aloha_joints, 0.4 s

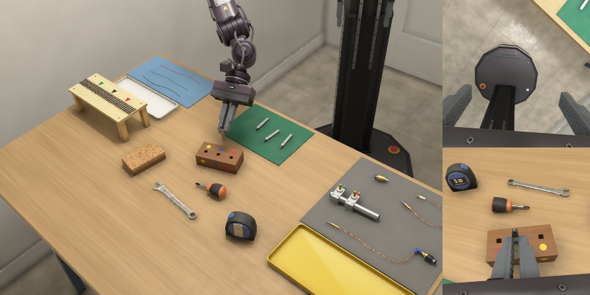R joints 82 80 -123 109 0 -39 105, 541 -413 904, 76 -20 -62, -26 -97 -1, 7. L joints 138 2 -108 118 -51 35 -149, 302 -60 1091, 0 0 -100, 0 -100 0, 110. Torso joints 778. Camera 1491 -194 1755, -70 -17 -69, -16 98 -8
[2.415, 0.029, -1.889, 2.066, -0.888, 0.604, -2.598, 1.00, 1.434, 1.391, -2.143, 1.898, 0.005, -0.680, 1.832, 0.06, 0.778]

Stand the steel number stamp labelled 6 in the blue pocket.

[2.415, 0.029, -1.889, 2.067, -0.888, 0.603, -2.597, 1.00, 1.339, 1.287, -2.191, 1.761, 0.322, -0.662, 1.709, 0.00, 0.778]
